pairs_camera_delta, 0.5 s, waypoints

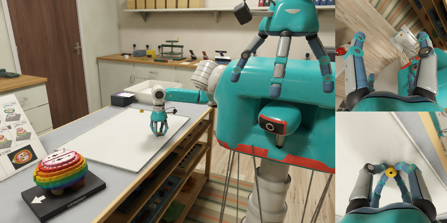R -44 110 1235, 0 94 35, -40 32 -86, 23, tips 0 -18 124, 18 0 124, 0 18 124, -18 0 124. L 190 -52 412, -1 94 35, -89 -17 42, 126, tips 0 73 123, 73 0 123, 0 -73 123, -73 0 123. Base. Camera 550, 1 -94 -35

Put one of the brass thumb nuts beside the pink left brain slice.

R: position x=+0 y=+2 z=+1 rotation rx=+0.1 ry=+0.1 rz=-0.1 grip=-19 thumb thumb_x=+0 thumb_y=+27 thumb_z=-20 index index_x=-39 index_y=+0 index_z=-32 middle middle_x=+0 middle_y=-39 middle_z=-32 ring ring_x=+39 ring_y=+0 ring_z=-32 | L: position x=+0 y=+0 z=+0 | base forward=+0 left=+0 turn_left=+0.0
